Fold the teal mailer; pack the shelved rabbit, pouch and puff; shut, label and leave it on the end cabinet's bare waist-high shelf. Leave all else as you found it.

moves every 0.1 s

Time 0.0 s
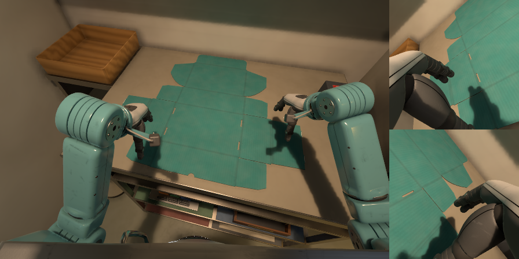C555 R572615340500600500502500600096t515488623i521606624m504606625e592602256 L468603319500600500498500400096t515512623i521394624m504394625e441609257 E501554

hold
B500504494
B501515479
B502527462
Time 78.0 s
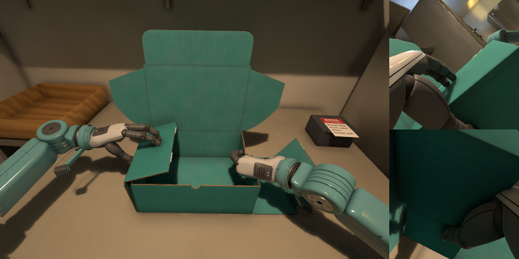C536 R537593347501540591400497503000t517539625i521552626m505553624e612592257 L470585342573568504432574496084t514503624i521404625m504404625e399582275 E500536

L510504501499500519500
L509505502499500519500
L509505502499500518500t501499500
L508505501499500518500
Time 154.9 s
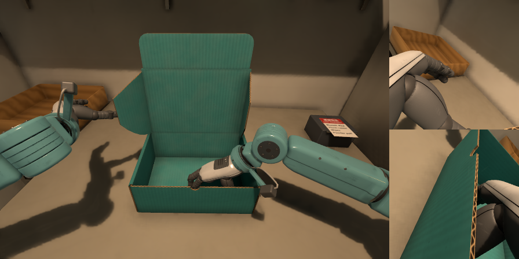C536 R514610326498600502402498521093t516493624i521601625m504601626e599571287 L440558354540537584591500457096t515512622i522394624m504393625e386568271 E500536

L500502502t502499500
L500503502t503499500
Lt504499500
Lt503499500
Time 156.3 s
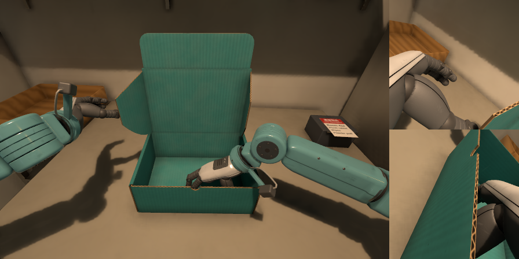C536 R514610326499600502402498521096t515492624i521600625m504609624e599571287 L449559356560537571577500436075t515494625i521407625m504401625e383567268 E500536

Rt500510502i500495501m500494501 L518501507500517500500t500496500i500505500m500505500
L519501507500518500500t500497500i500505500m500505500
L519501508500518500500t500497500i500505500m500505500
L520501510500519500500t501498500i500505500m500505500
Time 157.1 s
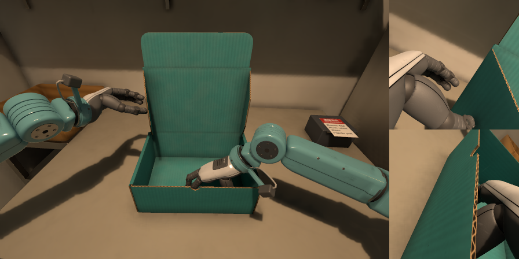C536 R513610326499600501402498521096t515491624i520599626m504608624e599571287 L465559361587537532534500406054t515485624i521418625m504413625e384561272 E500536

L519502510499519500500t500497500i500505500m500505500
L518501510500518500500t500497500i500505500m500505500
L517501509500515500500t500497500i500505500m500505500e515496517
L512501506500509500500t501497500i500505500m500505500e510497511
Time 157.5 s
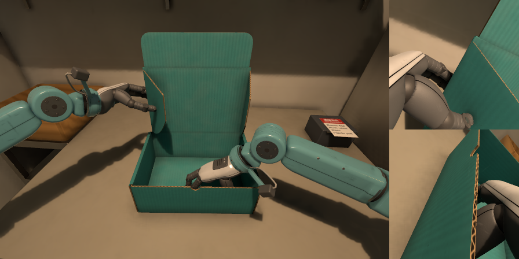C536 R513610326499600501402498521096t515491624i521599626m504608624e599571287 L474559364593537505506499400044t514481624i521425625m504420625e390558279 E500536

L508501504t501502500i500505500m500505500
L506501503i500505500m500505500
L506502504i500505500m500505500
L505502504i500505500m500505500
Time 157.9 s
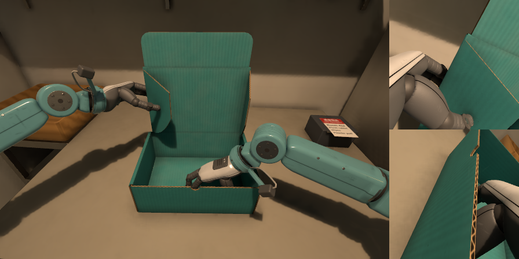C536 R513610326499600501402498521096t515491624i521599626m504608624e599571287 L476559365593537502503500400039t514483624i521431625m504426625e392558281 E500536

L505502503i500505500m500505500
L505502503i500505500m500505500
L506502504i500505500m500505500
L506502504i500499500m500505500
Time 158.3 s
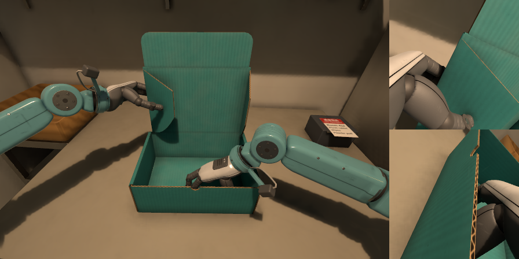C536 R513610326499600501402498521096t515491624i521599626m504608624e599571287 L478559365593537502503499400034t514484624i521437626m504432625e393558282 E500536

L505502503i500498500m500505500
Lm500505500
Lm500505500
Lm500502500
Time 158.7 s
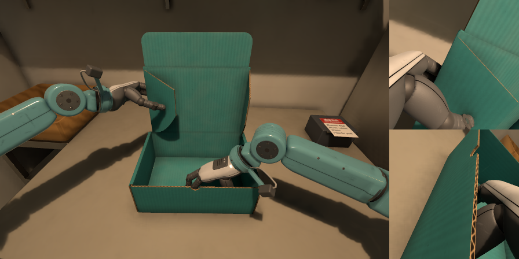C536 R513610326499600501402498521096t515491624i521599626m504608624e599571287 L479559366593537502503499400033t514484624i521435626m504437626e394558283 E500536

Lt501491499i500505499m500501499
Lt502483498i499510497m500503498
Lt502477496i499513496m500506497
Lt502482496
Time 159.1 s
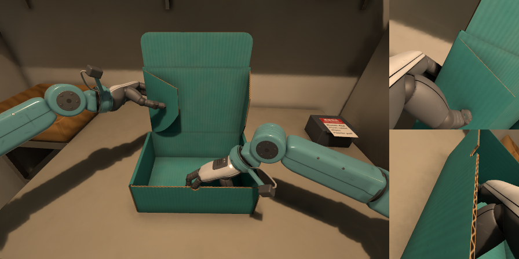C536 R513610326499600501402498521096t515491624i521599626m504608624e599571287 L479559366593537502503499400018t515473623i521441624m504440624e393558283 E500536

Lt501487497i500511497m500508498
Lt500492498i500510497m500508498
Li500509497
Lt499495499i499506498m500505499
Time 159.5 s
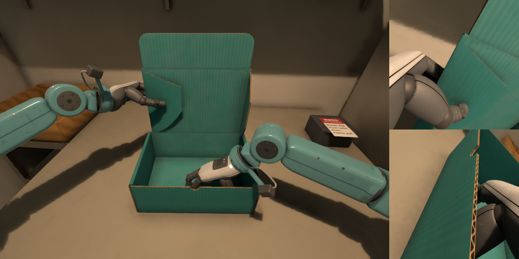C536 R513610326499600501402498521096t515491624i521599626m504609624e599571287 L479559366593537502503499400006t515467622i521447623m504446623e394558283 E500536

Li499505499m500504500
Li499506499m501505499
Lt500493499
L500501501500500500500t500495499i500504499m500503499
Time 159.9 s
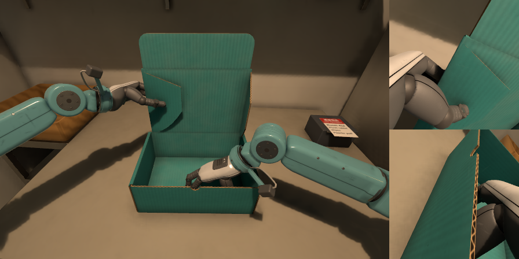C536 R513610326499600501402498521096t515491624i521599626m504608624e599571287 L479559366593537503503500400006t515468623i520448624m505447624e393558283 E500536

Rt500505501i501500500 Lt500499500i500500499m499500500
Rt500501500i500503499m500495501 L500500502t500500499i500498500m499499500
Rt500499500i501504499 Lt500501500i500498500m500498500
Ri501504499 L500499502t500502500i500497500m500497500
Ri501504499m500494502 Lt500502500i500497500m500497500
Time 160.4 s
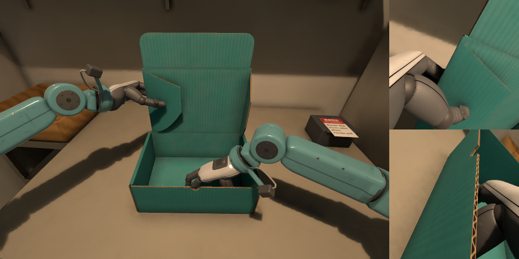C536 R513610326499600501402498521096t515490624i521602625m504608623e599571287 L479559366593537503503500400012t515471623i520445624m504444625e394558283 E500536

Rt501500500i500503499 L501499501t501507500i500489500m500490499
Ri500503499m501493503 L501499501t501515500i500480500m500480499
Rt501501500 Lt502522500i500477500m500484500
Ri500500501m501492503 L501500502t501527499i501479501m500479501
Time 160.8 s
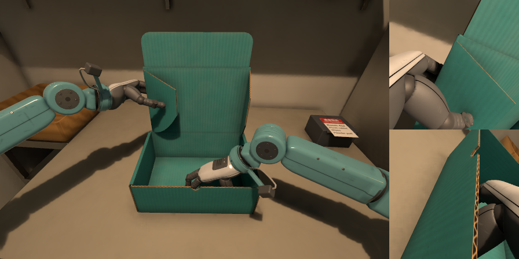C536 R513610326498600502402498521096t515489623i521605624m504607624e599571287 L479558366593537503503500400044t515486624i520426625m504427624e394557283 E500536

Rm501491503 L501500502t502527498i501482501m500481501
Rt501502501i500498501 L501500502t503526496i500485501m500481501
Rm501490503 L498501501t501518496
Rt502503501 L493505500t501510498i500496500
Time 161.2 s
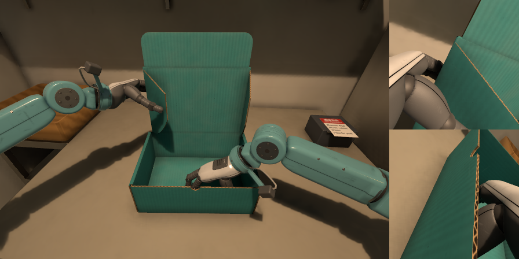C536 R513610326498600502402497521096t515489623i521603625m504607625e599571287 L479557366593537503503500400096t517518621i521405626m504405626e393557283 E500536

R504512498m501489503 L488507499500501500500t499502500
R504503498t501504501i500498500m501493501 L484505498t499496502
R503490498t500508502i500495501 L481503498t499493503
R502470499498501498500i500496501m500494500 L477501496500501500500t499489504
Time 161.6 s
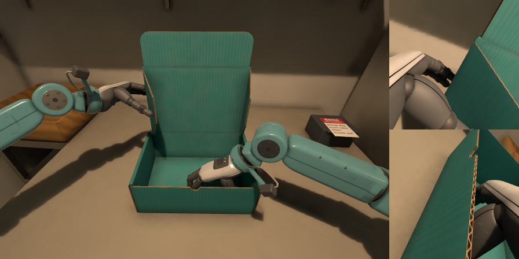C536 R514608325499600500402499521094t515493624i521601626m505602626e599570286 L472559364593537502502500400096t516518621i521405626m504404626e390559279 E500536

R500453500t500498500i500502500m499501500 L471500494t499489503
R499449499t500495499i500504499m499503500 L460500493t499491502
R500451498m500503500 L455501492t499494501
R503454495500501500500 L457501492t500495500
